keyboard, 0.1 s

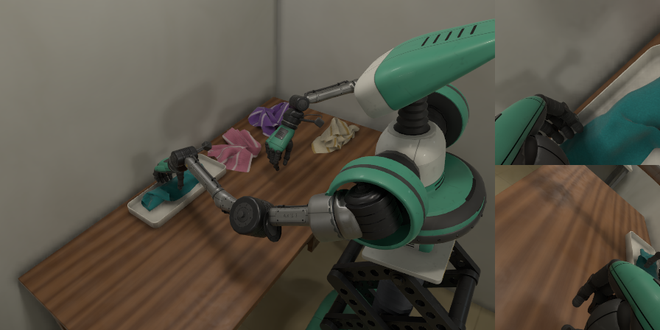R 87 847 1061, 0 100 0, -70 1 -72, 13, tips 15 27 124, 15 66 125, 7 44 74, -10 40 66, -21 39 60. L -288 881 1025, -7 100 7, 69 9 -72, 47, tips 15 -16 124, 21 -77 125, 4 -78 125, -12 -78 122, -28 -80 109. Base. Camera 1708, -2 62 78, 100 4 0

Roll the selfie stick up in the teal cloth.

L> f2
